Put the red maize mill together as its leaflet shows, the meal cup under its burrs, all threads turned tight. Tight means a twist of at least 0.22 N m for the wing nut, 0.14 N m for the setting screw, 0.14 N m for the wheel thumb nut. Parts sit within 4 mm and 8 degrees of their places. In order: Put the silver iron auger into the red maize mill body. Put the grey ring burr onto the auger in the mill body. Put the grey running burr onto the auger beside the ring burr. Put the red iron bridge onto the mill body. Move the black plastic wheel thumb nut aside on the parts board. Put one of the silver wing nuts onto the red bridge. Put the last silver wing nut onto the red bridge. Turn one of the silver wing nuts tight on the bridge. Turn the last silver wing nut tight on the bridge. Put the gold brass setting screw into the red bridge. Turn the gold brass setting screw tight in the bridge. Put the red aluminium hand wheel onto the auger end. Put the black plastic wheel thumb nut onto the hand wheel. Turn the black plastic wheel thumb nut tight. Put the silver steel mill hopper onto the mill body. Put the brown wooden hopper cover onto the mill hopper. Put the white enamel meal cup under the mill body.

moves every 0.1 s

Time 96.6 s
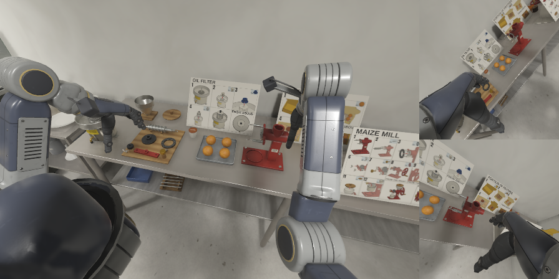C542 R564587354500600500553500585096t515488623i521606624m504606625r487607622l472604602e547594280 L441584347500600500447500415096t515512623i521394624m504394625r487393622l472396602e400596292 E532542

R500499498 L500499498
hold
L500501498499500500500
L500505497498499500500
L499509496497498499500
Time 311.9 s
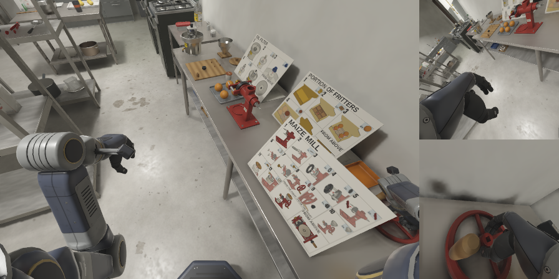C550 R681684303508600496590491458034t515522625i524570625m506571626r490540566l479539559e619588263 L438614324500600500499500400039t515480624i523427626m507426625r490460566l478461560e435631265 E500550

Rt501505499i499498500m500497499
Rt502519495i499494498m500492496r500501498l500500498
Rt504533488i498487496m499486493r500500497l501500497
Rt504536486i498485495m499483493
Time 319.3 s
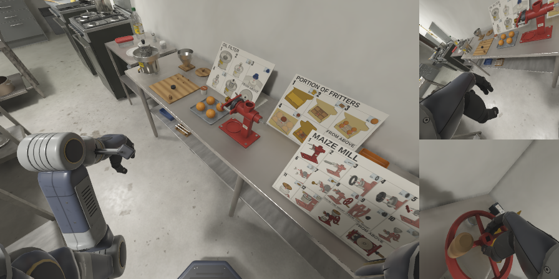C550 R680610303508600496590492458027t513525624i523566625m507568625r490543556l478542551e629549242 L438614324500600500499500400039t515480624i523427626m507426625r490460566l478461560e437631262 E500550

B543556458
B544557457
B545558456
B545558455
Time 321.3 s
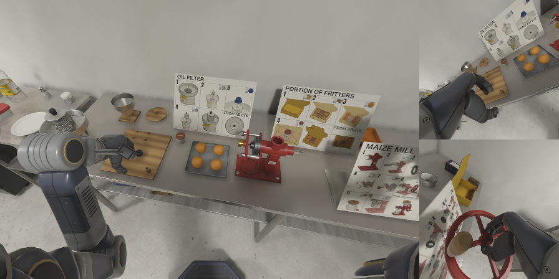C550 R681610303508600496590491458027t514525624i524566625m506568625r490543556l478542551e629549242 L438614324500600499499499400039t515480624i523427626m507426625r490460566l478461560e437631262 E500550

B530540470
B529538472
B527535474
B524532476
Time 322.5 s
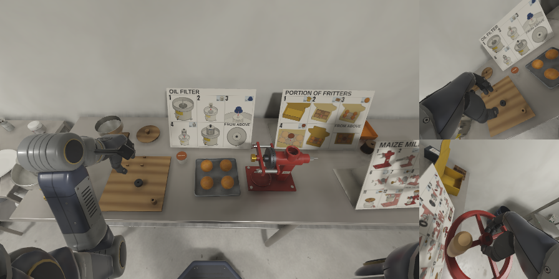C550 R681610303508600496590491458027t514525624i524566625m506568625r490543556l478542551e627549242 L438614324500600499499499400039t515480624i523427626m507426625r490460566l478461560e436631264 E500550

hold
hold
hold
hold
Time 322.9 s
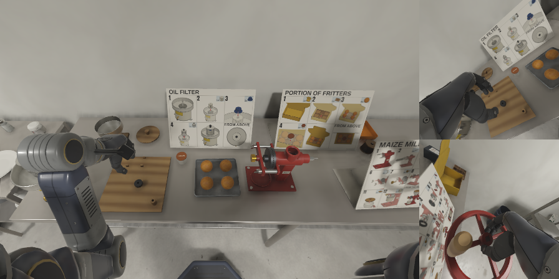C550 R681610303508600496590492458027t514525624i524566625m506568625r490543556l478542551e626549242 L438614324500600500499500400039t515480624i523427626m507426625r490460566l478461560e435631264 E500550

hold
hold
R498498499 L498501499
R499504498e500506501 L499506499e500506501
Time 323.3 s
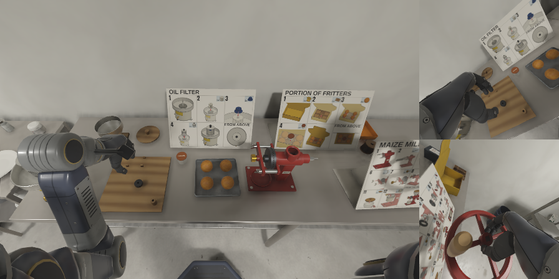C550 R681610303508600496590491458027t514525624i524566625m506568625r490543556l478542551e626549242 L438614324500600500499500400039t515480624i523427626m507426625r490460566l478461560e435631264 E500550

R499512498e500514501 L499513498e500514501
R499518498e500520501 L499521498e501520499
R499522499e500524502 L499526499e503523495
R498522499e500524501 L499525499e502523496
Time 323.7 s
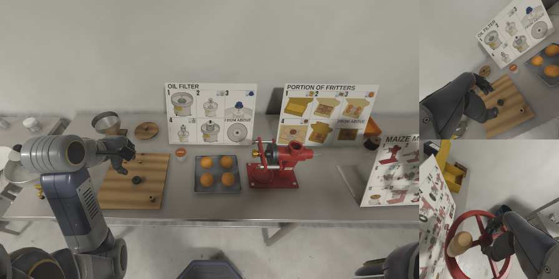C550 R681611303508600496590491458027t514525624i524566625m506568625r490543556l478542551e626549242 L438616324500600499499499400039t515480624i523427626m507426625r490460566l478461560e436631263 E500550

R498519499e500522501 L498521499e500521499
R498517498e500520501 L498519499e500520500
R498516498e500519501 L498519498e500519501
R499516498e500519501 L499519498e500520501
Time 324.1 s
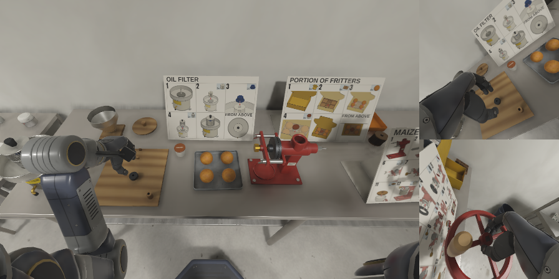C550 R681612303508600496590491458027t514525624i524566625m506568625r490543556l478542551e626549242 L438616324500600499499499400039t515480624i523427626m507426625r490460566l478461560e436630262 E500550

R499515499e500519502 L499518499e498519503
R498510499e499516501 L499512499e496516509
R498502499 L498505499e497508508
hold
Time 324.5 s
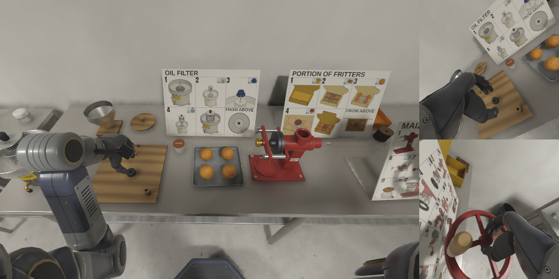C550 R681610303508600496590491458027t514525624i524566625m506568625r490543556l478542551e626549242 L438614324500600500499500400039t515480624i523427626m507426625r490460566l478461560e435631265 E500550

hold
hold
hold
R492494506504497503500
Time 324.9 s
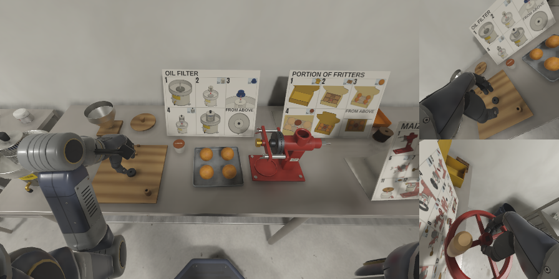C550 R681610303508600496590491458027t514525624i524566625m506568625r490543556l478542551e626549242 L438614324500600500499500400039t515480624i523427626m507426625r490460566l478461560e435631265 E500550

R484490513507494507500
R479485516509492509500
R476482517511491510500
R475480518512490511500e499497490
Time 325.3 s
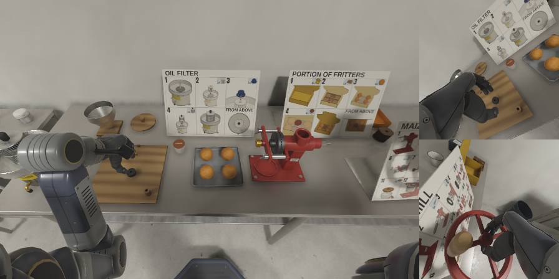C550 R672605310495599509594508468027t515525624i524566625m506568625r490543556l478542551e626549238 L438614324500600499499499400039t515480624i523427626m507426625r490460566l478461560e435631265 E500550

R475480518512490511500
R475479516512490511500
R475480515512490511500
R475480515512490511500
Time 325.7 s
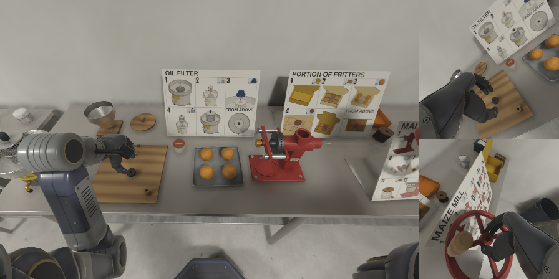C550 R660596320474593526595530488027t514525624i524566625m506568625r490543556l478542551e626549234 L438614324500600499499499400039t515480624i523427626m507426625r490460566l478461560e435631265 E500550

R474479514512490512500
R473479513512490512500e500505495
R472480513512490511500t505537484i499485495
R471481512512490511500
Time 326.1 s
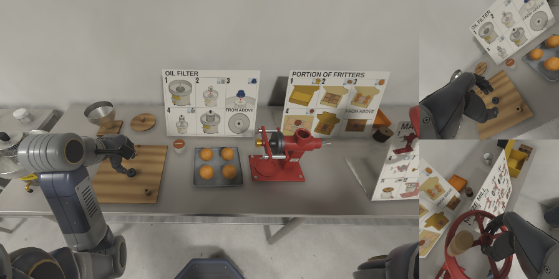C550 R649589326456583535589544507027t515525624i524567625m506568625r490543556l478542551e626552232 L438614324500600500499500400039t515480624i523427626m507426625r490460566l478461560e435631264 E500550

R471482511512490511500
R470484511512490511500
R469488511511490511500e500515500
R467495510511490511500e500518500
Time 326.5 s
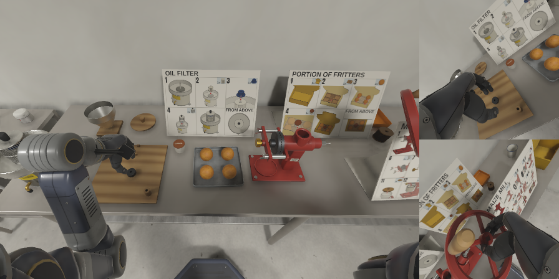C550 R633582333436565540577556531027t515526624i523567625m506569626r490543556l478542551e626559231 L438614324500600499499499400039t515480624i523427626m507426625r490460566l478461560e435631264 E500550

R467502509512490512500t504536485m499481492
R471514507512491512500
R477525506512491511500
R483532505512490511500
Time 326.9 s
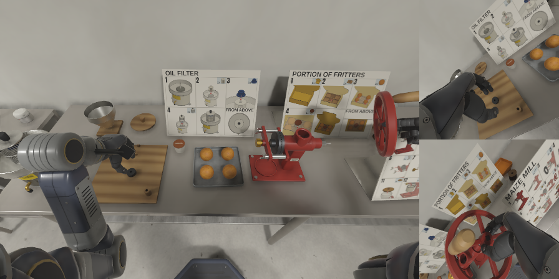C550 R621590337420546540560561552027t515526624i523567625m506569626r490543556l478542551e625574231 L438614324500600500499500400039t515480624i523427626m507426625r490460566l478461560e435631265 E500550

R487534505511490511500e489541504
R490536504511490511500e488538507
R492537504512490511500e486537510
R494537504512490511500e486533515
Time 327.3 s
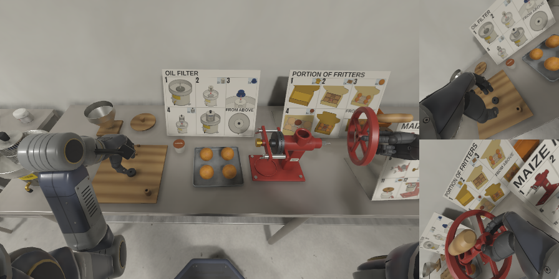C550 R617606339409524532540559570027t515526624i523567625m506569626r490543556l478542551e619592233 L438614324500600500499500400039t515480624i523427626m507426625r490460566l478461560e435631265 E500550

R494536505511490510500
R492536505511491510500
R491534504510491510500
R490525503508493508500
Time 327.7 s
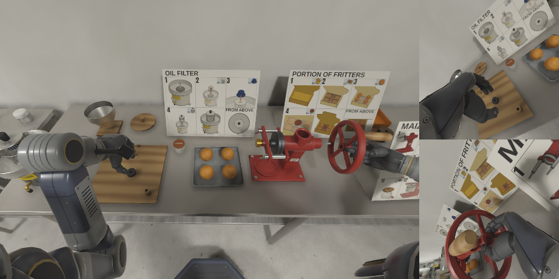C550 R615619341403507523523552582027t514526624i523567625m506569626r490543556l478542551e613603243 L438614324500600500499500400039t515480624i523427626m507426625r490460566l478461560e435631264 E500550

R489514502506495505500
R492505500503497502500
hold
hold
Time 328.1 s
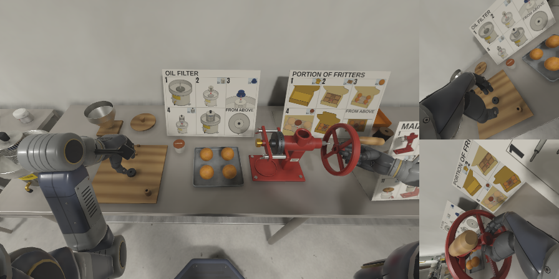C550 R612624341402501518516548586027t514526624i523567625m506569626r490543556l478542551e611606246 L438614324500600500499500400039t515480624i523427626m507426625r490460566l478461560e435631264 E500550

R499498499m498480491
hold
hold
R497496511500498498500
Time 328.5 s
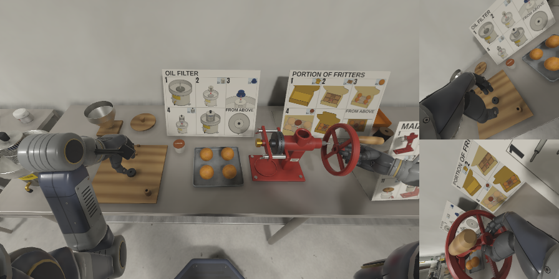C550 R612624341402501518516549586027t514526624i523567625m505569626r490543556l478542551e611606246 L438614324500600499499499400039t515480624i523427626m507426625r490460566l478461560e435631264 E500550

R495495520499496496500
R490496516499496498500
R486498506500497500500e501497506
R484498500500496502500
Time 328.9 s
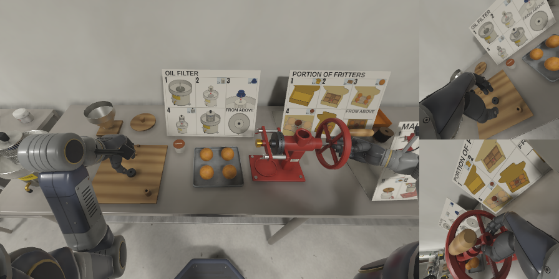C550 R608623347401503512512549586027t514526624i523567625m505569626r490543556l478542551e613603253 L438614324500600499499499400039t515480624i523427626m507426625r490460566l478461560e435631264 E500550

R484497498500496502500
R483498499
R483498500
R489498499
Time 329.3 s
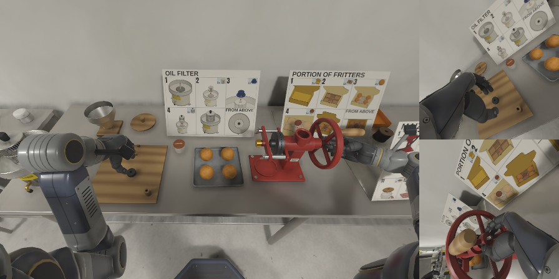C550 R601623348400502509508549587027t514526624i523567625m505569626r490543556l478542551e611605252 L438614324500600499499499400039t515480624i523427626m507426625r490460566l478461560e435631264 E500550

hold
hold
hold
R499499499t502519495i500491498m500490497
Rt501500500i500499500m500499500
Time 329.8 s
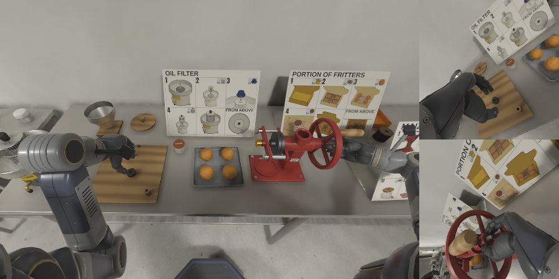C550 R601623348400502509509549587028t514525624i523568625m506569626r490543556l478542551e611605252 L438614324500600500499500400039t515480624i523427626m507426625r490460566l478461560e435631264 E500550

Rt500499500i500502500m500501500
Rt500498500i500503500m499502500
Rt500497500i500504500m499503500
Rt501492500i501508500m500507500r500499502l500499501
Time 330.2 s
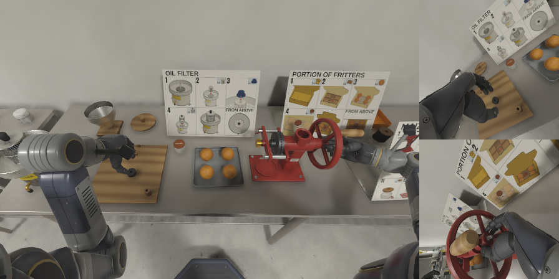C550 R601623348400502509509549587036t514522624i522572625m505573626r490543556l478542551e611605252 L438614324500600500499500400039t515480624i523427626m507426625r490460566l478461560e435631264 E500550

Rt501491500i501511500m501510499r500497503l501497503
Rt501494500m501505499r500499505l500498505
Ri501501500r500499503l500499503
Rm500498500r500500502l500500502
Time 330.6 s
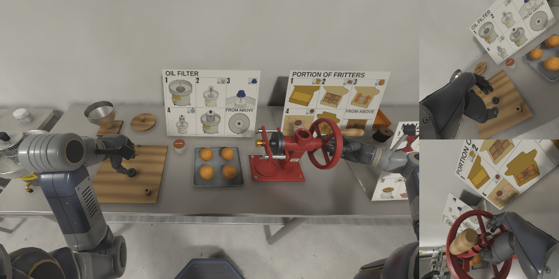C550 R601623348400502509509549587050t515514624i524580625m506579625r490541561l478539555e611605252 L438614324500600500499500400039t515480624i523427626m507426625r490460566l478461560e435631264 E500550

R505499499t500501500i500497500r500500502l501500502
R517499498500503499500t500501500r500500502
R523499498500505497500r500500502l500500502
R520498497500506496500r500500502l500500502
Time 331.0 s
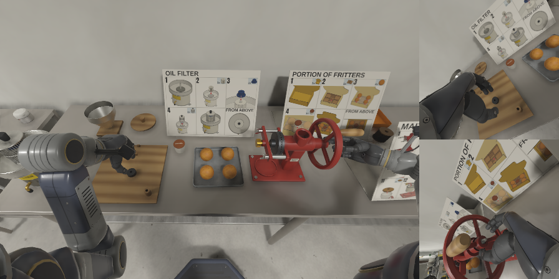C550 R609623348401505514514549586048t515515624i524578625m506578625r490541563l478539558e612604253 L438614324500600500499500400039t515480624i523427626m507426625r490460566l478461560e435631264 E500550

R512498498500505497500r500500502
Rr500500502l501500502
R499499499500501499500
Rr500499501
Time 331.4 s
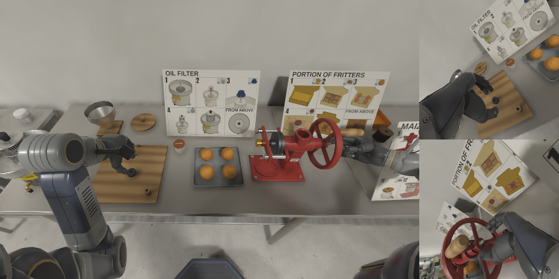C550 R611623348402507517519549585048t515515624i524578625m506578625r490541565l479539560e613604251 L438614324500600500499500400039t515480624i523427626m507426625r490460566l478461560e435631264 E500550

R499499499
hold
hold
R500499499
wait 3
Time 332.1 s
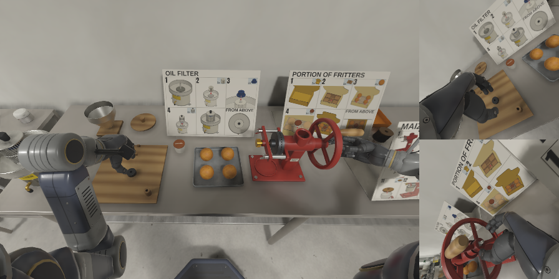C550 R611623348402507517519549585048t515515624i524578625m506578625r490540566l479539560e613604251 L438614324500600500499500400039t515480624i523427626m507426625r490460566l478461560e435631264 E500550

R498500485e500502486 L483502500
R498501470e498507473 L466505502
R499502462e494510469 L454508502
R499500461t500501500e492509470 L447508503
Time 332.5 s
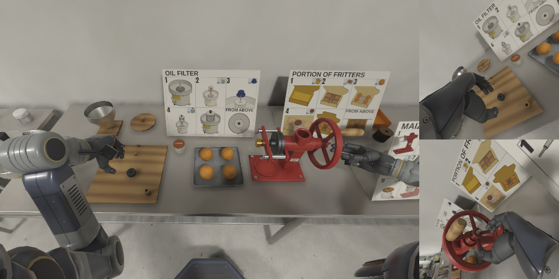C550 R611624337402507518519549585048t515515624i524578625m506578625r490540566l479539560e611606241 L426616325500600499499499400039t515480624i523427626m507426625r490460566l478461560e433631263 E500550

R501492462502498498500t500506500i500497500m500497500r500500499l500500499e495504472 L444504502
R504482465503496495500t500501500i500499500m501500500r500501500 L444499500
R506466473504495492500m501500500 L446494497
R505452482505495491500m500501500r500500501 L449491495
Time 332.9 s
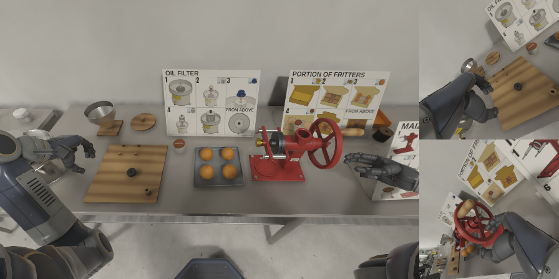C550 R613616323402513514519544588045t515517624i524577625m507577625r490541566l479539559e611606231 L402616326501600499499499400039t515480624i523427626m507426625r490460566l478461560e425627267 E500550

R496446490505494490500l500500501e513479493 L458493496
R484448496505494490500e513479495 L469496497
R470457501506494491500 L483498498
R457468505506494491500
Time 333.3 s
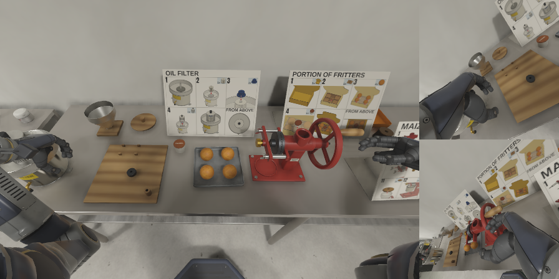C550 R606595321404527507517534592046t515516624i524577625m506577625r490540566l479539560e615598228 L389614325501600500499500400039t515480624i523427626m507426625r490460566l478461560e418624269 E500550

R449480508505494490500e500500502
R446490509506494490500e500502503 L500499500
R445497508506494491500e499504506
R445501507505495491500e498505509
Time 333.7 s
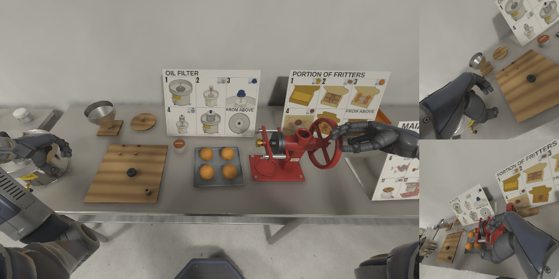C550 R583590325409541501512524596046t515516624i524577625m506578625r490540566l479539560e615599229 L388614325500600500499500400039t515480624i523427626m507426625r490460566l478461560e418624269 E500550

R445504507505495491500e499504511
R445507507506494491500e501503514
R446509507506494490500
R446511507506495490500
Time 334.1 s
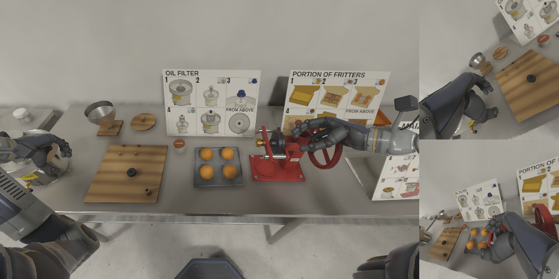C550 R559594328416555497507515599046t515516624i524577625m506578625r490540566l479539560e616600236 L388614325500600500499500400039t515480624i523427626m507426625r490460566l478461560e418624269 E500550

R446512506506495490500
R446512506505495490500e503494532
R447513505505495490500e503491538
R447514505506494490500e498493543
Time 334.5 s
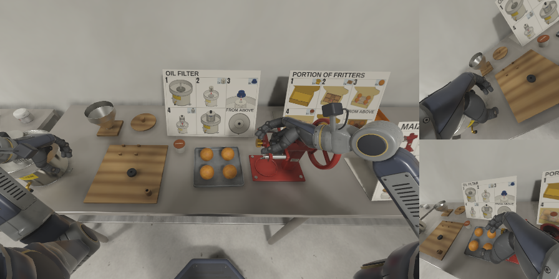C550 R536600331426567495500507600046t515516624i524577625m506578625r490540566l479539560e617598250 L388614325500600500499500400039t515480624i523427626m507426625r490460566l478461560e418624269 E500550

R447515505506494491500e492495548
R447515505506495491500
R447515505506495490500
R447516505505495490500
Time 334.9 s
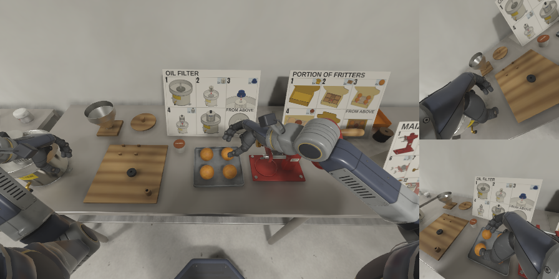C550 R516606334435576495492500600046t515516624i524577625m506578625r490540566l479539560e611597272 L388614325500600500499500400039t515480624i523427626m507426625r490460566l478461560e418624269 E500550

R447517504505495490500e466497553
R447517503506495490500e461495550
R448517504506495490500e456495546
R448518504506495490500e452495541
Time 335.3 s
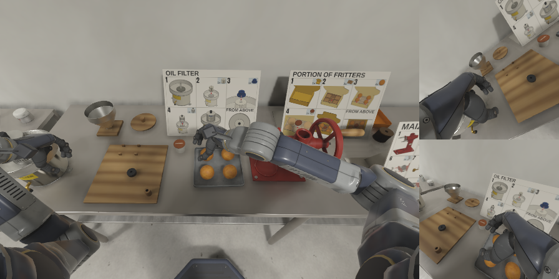C550 R490615336450587497482493598046t515516624i524577625m506578625r490540566l479539560e594595294 L389614325500600499499500400039t515480624i523427626m507426625r490460566l478461560e418624269 E500550

R448518503506495490500e449493536
R448519503505495490500e446493530
R448519503505495490500e444491525
R449519503506495490500e443491519
